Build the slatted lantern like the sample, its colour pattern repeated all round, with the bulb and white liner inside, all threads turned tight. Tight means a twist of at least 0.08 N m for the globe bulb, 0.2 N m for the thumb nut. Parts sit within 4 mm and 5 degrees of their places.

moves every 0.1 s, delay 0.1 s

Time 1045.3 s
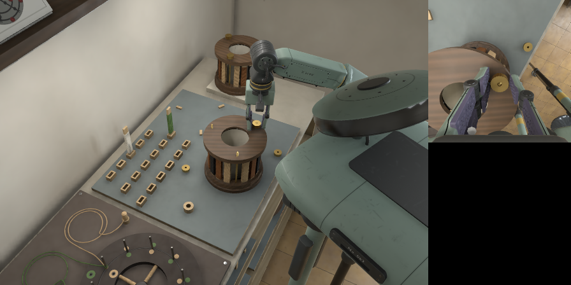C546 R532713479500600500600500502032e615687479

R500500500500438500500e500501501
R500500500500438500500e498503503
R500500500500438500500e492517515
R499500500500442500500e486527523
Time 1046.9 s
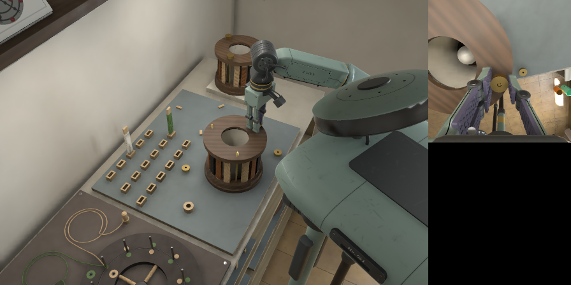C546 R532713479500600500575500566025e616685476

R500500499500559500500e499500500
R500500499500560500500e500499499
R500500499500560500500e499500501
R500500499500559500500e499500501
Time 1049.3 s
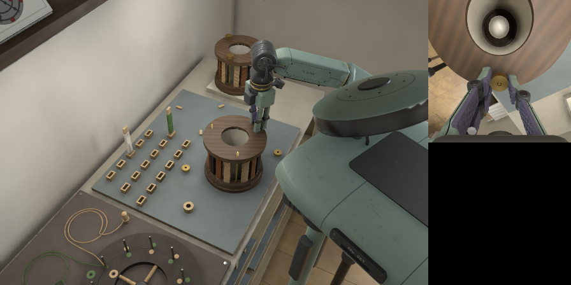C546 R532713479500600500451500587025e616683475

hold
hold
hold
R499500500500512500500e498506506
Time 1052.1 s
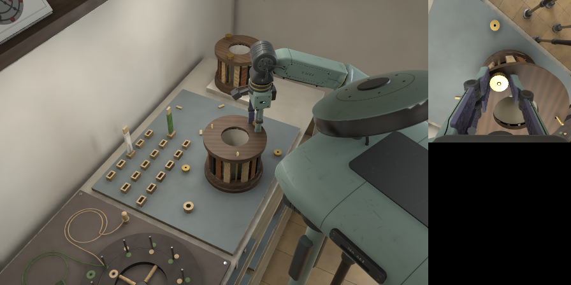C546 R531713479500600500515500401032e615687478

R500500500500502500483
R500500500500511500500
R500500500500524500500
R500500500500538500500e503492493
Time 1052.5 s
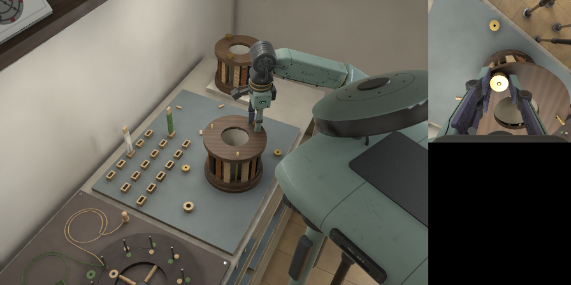C546 R531713479500600500509500400026e615686477

R500500500500549500500e500500500
R499500500500555500500e499503503
R499500500500557500500e500499499
R499500500500557500500e500499500
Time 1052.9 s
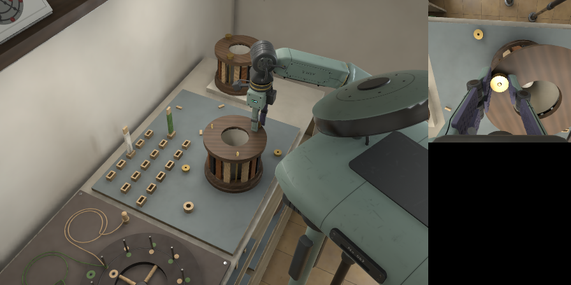C546 R532713479500600500449500414025e616684476

R500500500500556500500e501499499
R500500500500558500500e501500500
R500500499500558500500e500499499
R499500500500558500500e500501501
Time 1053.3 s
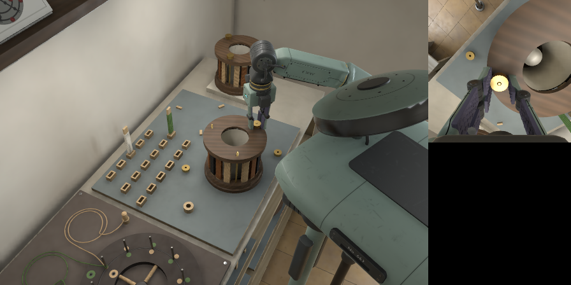C546 R531713479500600500403500476025e616684476

R499500500500558500500e500500500
R499500500500558500500e500500500
R499500500500554500500e501497497
R499500500500536500500
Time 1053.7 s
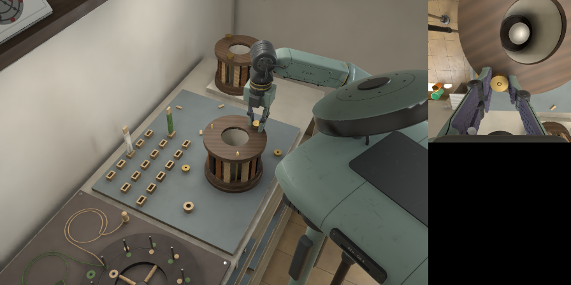C546 R532714479500600500415500552025e616684476

hold
hold
R499500500500501500500
hold
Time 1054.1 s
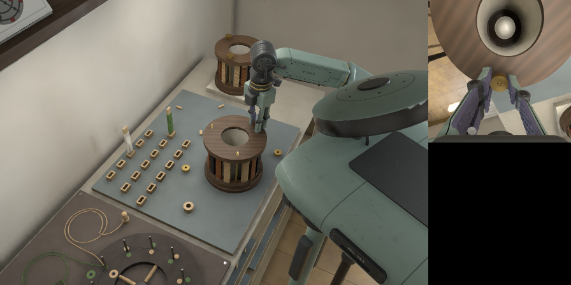C546 R532714479500600500435500576024e616683474

hold
R499500500500511500500e498507507
R499500500500520500500e499505505
R499500500500517501500
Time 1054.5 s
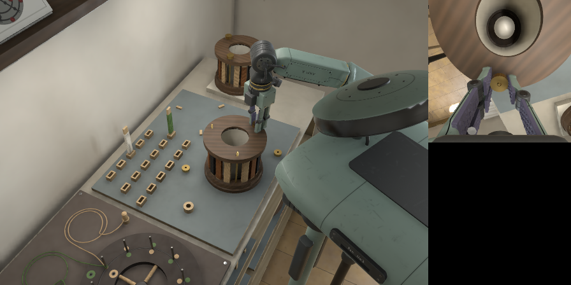C546 R532714479500600500439500579025e616683475

R499500500500508501500
hold
R499500500500501500500
R499500500500501500519
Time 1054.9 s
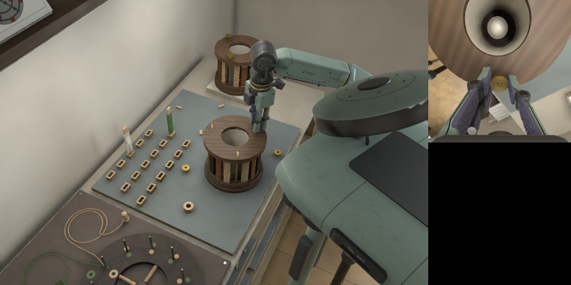C546 R532714479500600500452500588024e616683475

hold
hold
hold
hold
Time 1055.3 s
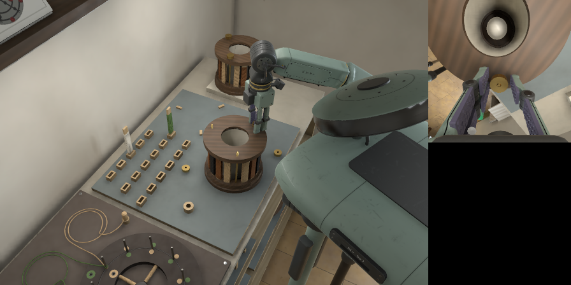C546 R531713479500600500452500588038e616683475

hold
R501498501
R503492501500499500500
R506487502500496500500e499504503
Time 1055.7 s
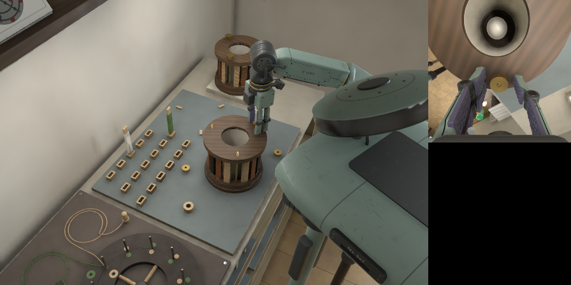C546 R531713479500600500452500588044e616683475

R515489504500486500500e507505497
R524496507500473500500e517509490
R533507509500461500500e527509479
R535518509500452500500e532508470
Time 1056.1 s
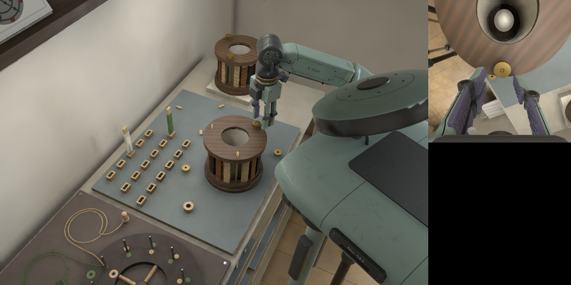C546 R537710481500600500436500577044e620685473

R530530508500449500500e530510471
R523538505500448500500e524516479
R515543504500449500500e519518485
R511545503501449500500e516517487
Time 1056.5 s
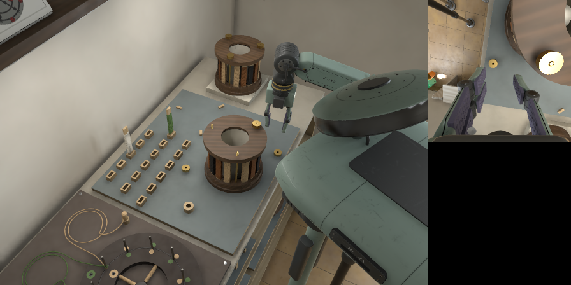C546 R549720484500600500402500520044e632690463

R509544502501454500500e513514488
R507541501500461500500e511512490
R505535501500476500500e508504489
R502525501e505502493
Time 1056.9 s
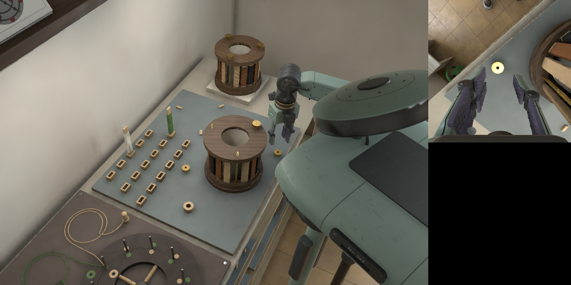C546 R553739485500600500410500456044e637697458

R501513500e502501497
Re501501499
R500500500500500500500
hold
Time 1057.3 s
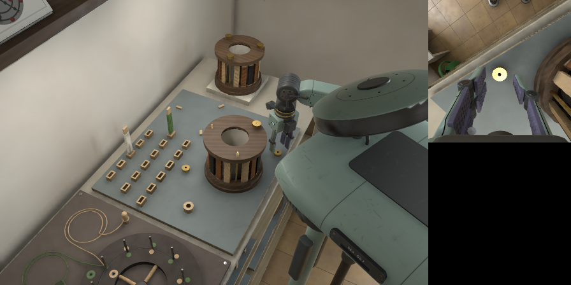C546 R554745486500600500414500449044e639697457

R499501500
R499508500
R500517499
R500521499
R500519500
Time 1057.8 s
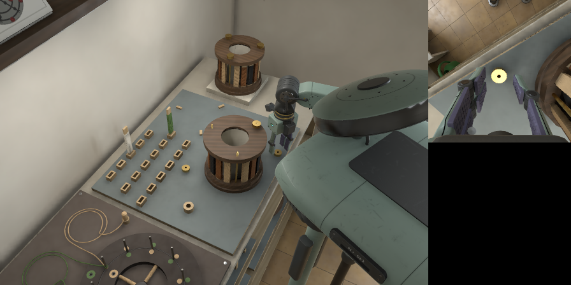C546 R554749486500600500414500449044e639698457

R500511500
hold
R500500500
hold
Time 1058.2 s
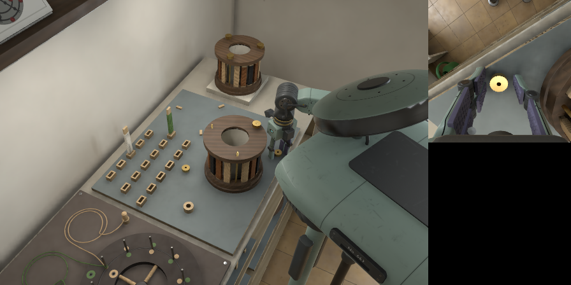C546 R554754485500600500414500449044e639701457

R500500500500500500478
hold
hold
hold
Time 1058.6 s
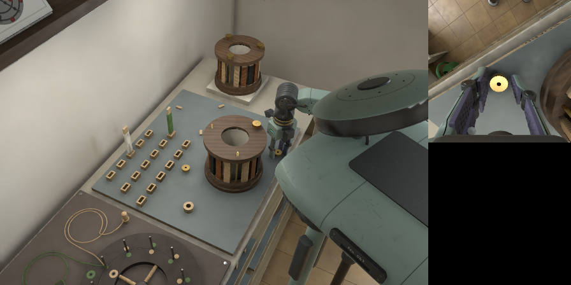C546 R554754485500600500414500449033e639701457

hold
hold
R500498500500499500500
R500490500500494500500
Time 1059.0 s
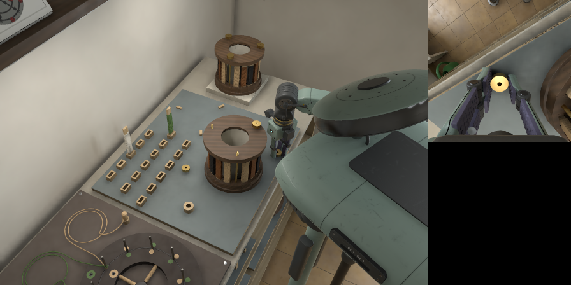C546 R554754485500600500414500449025e639701457

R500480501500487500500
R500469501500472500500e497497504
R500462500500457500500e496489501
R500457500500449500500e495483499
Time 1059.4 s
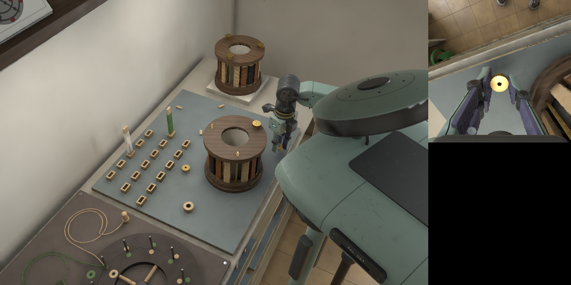C546 R554744486500600500432500427025e639700458

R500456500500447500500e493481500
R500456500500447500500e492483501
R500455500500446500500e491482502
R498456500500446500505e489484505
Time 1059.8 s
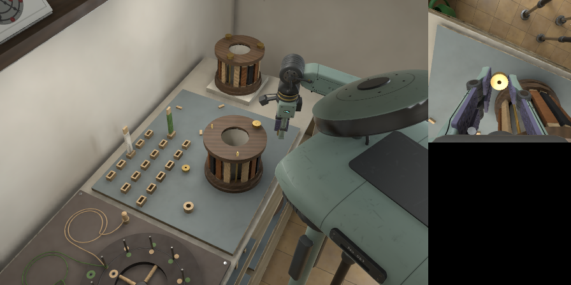C546 R554726486500600501500501400026e636693458

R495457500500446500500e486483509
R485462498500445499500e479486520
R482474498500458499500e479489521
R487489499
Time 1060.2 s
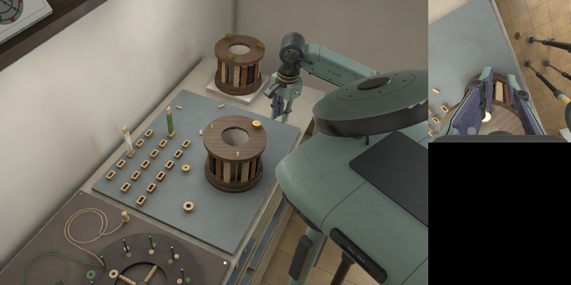C546 R550709485500600500568501427021e631687462

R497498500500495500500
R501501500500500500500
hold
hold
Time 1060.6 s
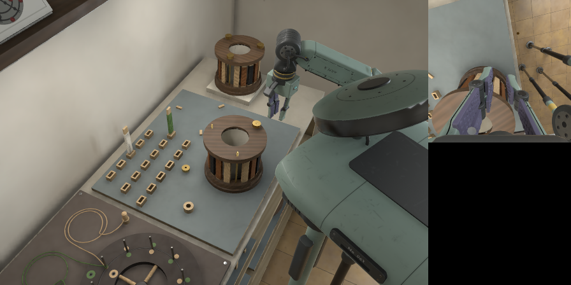C546 R548708485500600500576500435021e628685465

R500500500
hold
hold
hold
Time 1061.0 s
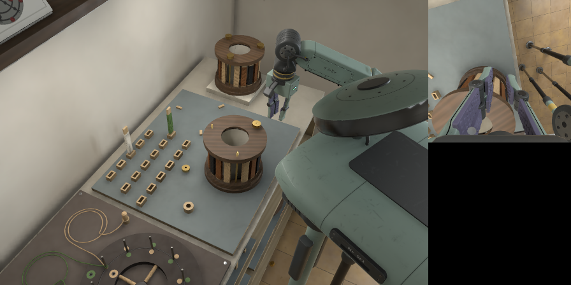C546 R548708485500600500576500434021e628685465

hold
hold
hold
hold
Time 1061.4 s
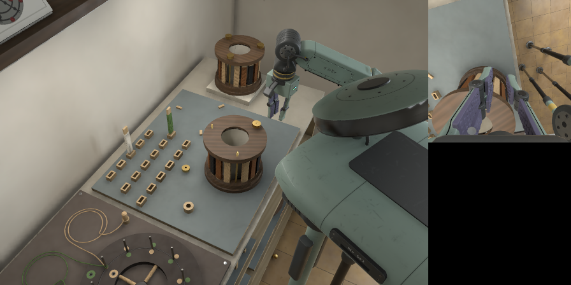C546 R548708485500600500576500434021e628685465

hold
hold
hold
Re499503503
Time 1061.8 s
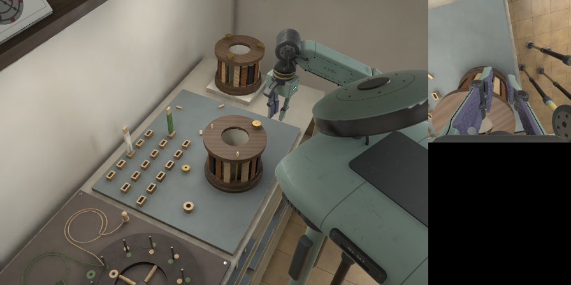C546 R548708485500600500575500434021e628685465

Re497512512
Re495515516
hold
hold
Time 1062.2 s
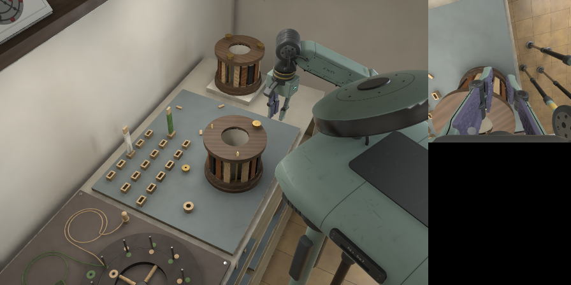C546 R548708485500600500575500434021e627689468

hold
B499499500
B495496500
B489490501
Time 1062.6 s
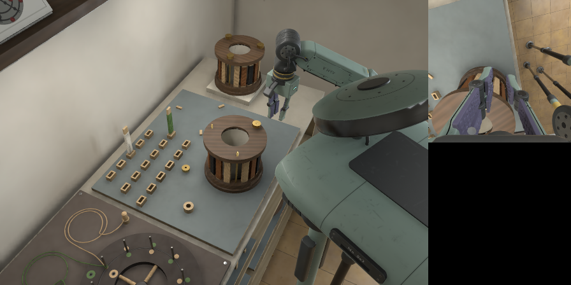C546 R549708485500600500575500434021e626690469

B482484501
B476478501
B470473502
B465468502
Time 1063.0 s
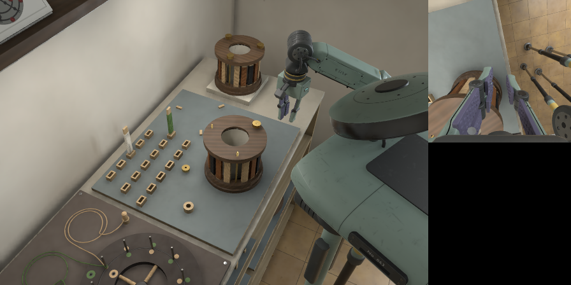C546 R558708483500600500576500435021e635690468

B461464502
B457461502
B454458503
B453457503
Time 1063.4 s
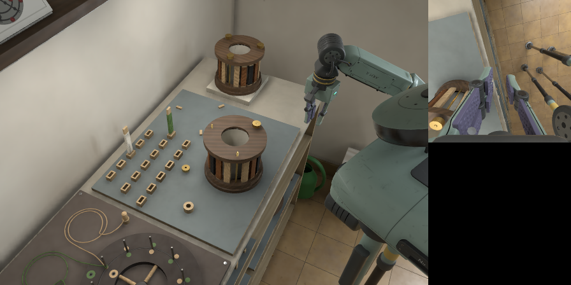C546 R580708478500600500576500435021e655690464

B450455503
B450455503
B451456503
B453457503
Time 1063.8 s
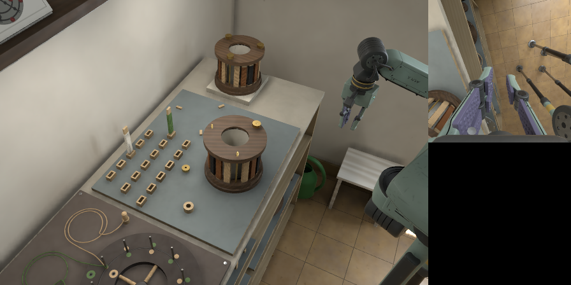C546 R606708473500600500577500436021e680690459

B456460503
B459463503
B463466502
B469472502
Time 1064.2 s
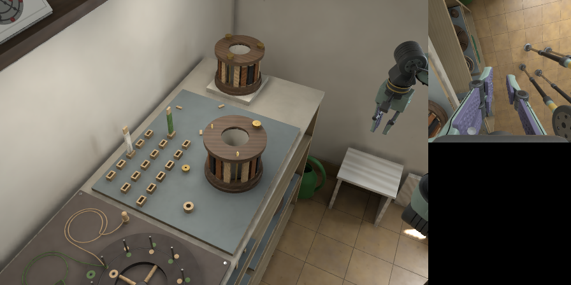C546 R628708468500600500577500436021e704690455

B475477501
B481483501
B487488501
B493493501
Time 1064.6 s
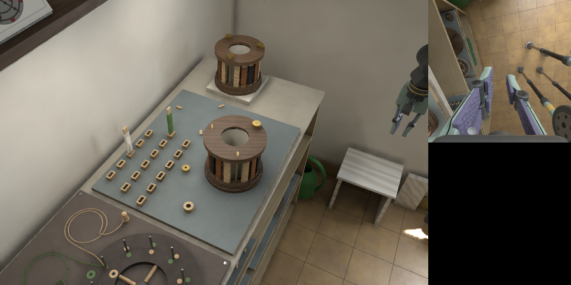C546 R641708466500600500577500437021e718690453

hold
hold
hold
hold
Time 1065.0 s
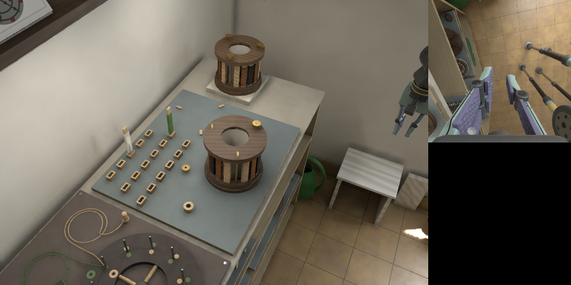C546 R642708466500600500577500437021e721690453

hold
R500501500
R500504500e500504500
R500508500e500508500
R500512500e500512500
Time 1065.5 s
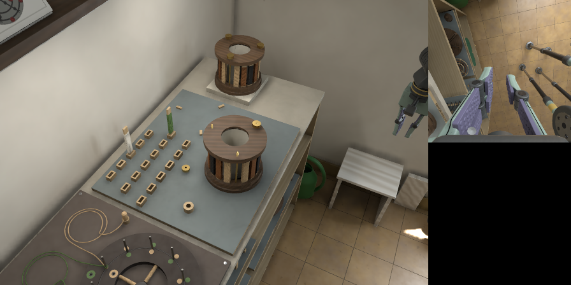C546 R642709466500600500577500437021e721690453

R500514500e500515500
R500518500e500518500
R500521500e500521500
R500525500e501524500
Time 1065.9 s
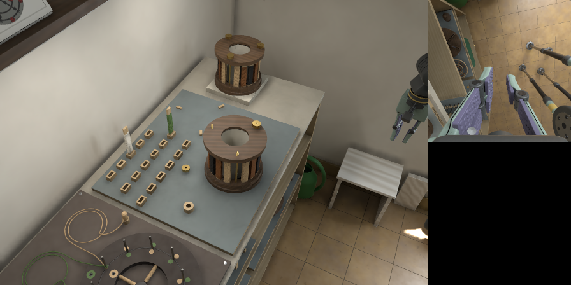C546 R642716466500600500577500437021e721696453

R500528500e501526500
R500526500e501525500
R500524500e500524500
R500523500e500523500
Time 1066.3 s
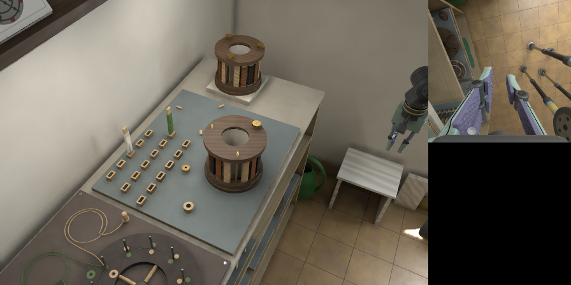C546 R642727466500600500577500437021e721706453

R500523500e500523500
R500522500e500522500
R500522500e500522500
R500521500e500521500
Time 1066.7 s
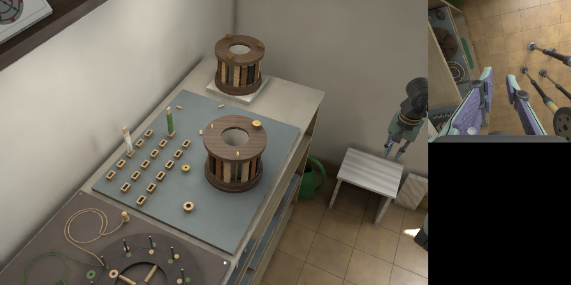C546 R642736466500600500577500437021e721716453

R500520500e500521500
R500521500e500522500
R500523500e500523500
R500524500e500523500
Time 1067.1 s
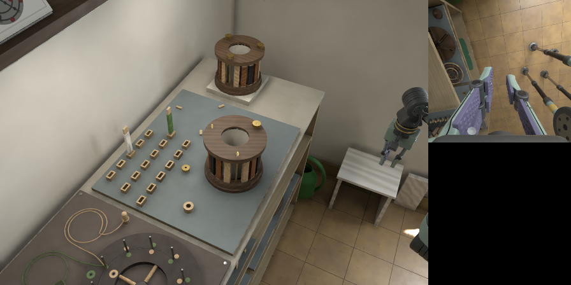C546 R642745466500600500577500437021e721725453

R500521500e500521500
R500520500e500520500
R500520500e500521500
R500523500e500523500
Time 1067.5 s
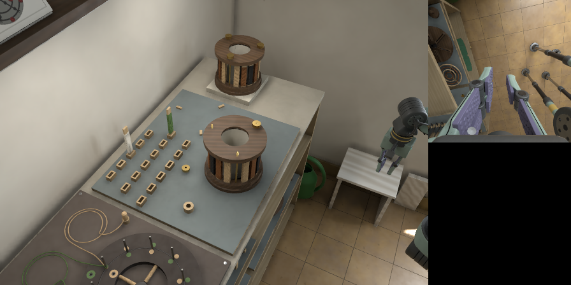C546 R642754466500600500577500437021e721734453

R500522500e499522500
R500523500e500523500
R500523500e500523500
R500523500e500523500
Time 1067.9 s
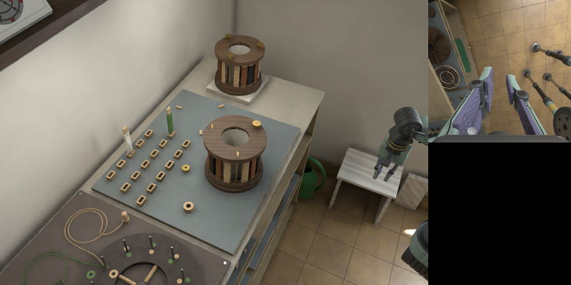C546 R642763466500600500577500437021e721743453

R500522500e500522500
R500521500e500521500
R500522500e500522500
R500522500e500522500
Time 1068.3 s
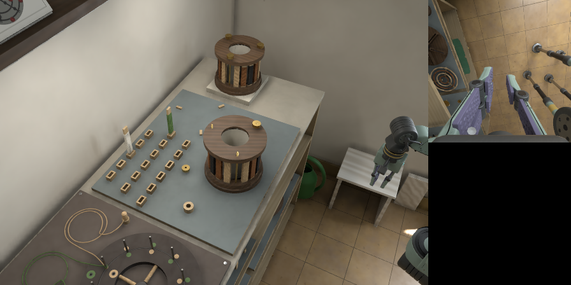C546 R642772466500600500577500437021e721752453

R500522500e500522500
R500521500e500521500
R500521500e499521500
R500522500e500522500
